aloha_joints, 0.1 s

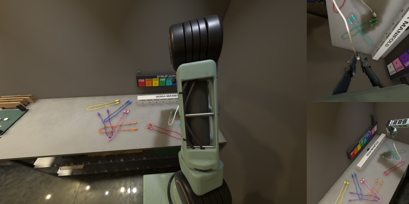R joints -14 29 -26 92 -19 56 61, 556 -178 309, 4 -48 -88, 86 46 -21, 14. Torso joints 416. Base. Head -4 44. Camera 2 129 757, 72 -5 -69, -7 -100 0
[-0.242, 0.505, -0.447, 1.611, -0.333, 0.972, 1.064, 0.10, 0.416, 0.000, 0.000, 0.000, -0.069, 0.767]

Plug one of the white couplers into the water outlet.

[-0.131, 0.447, -0.413, 1.555, -0.315, 1.033, 0.797, 0.00, 0.416, 0.000, 0.000, 0.000, -0.066, 0.769]
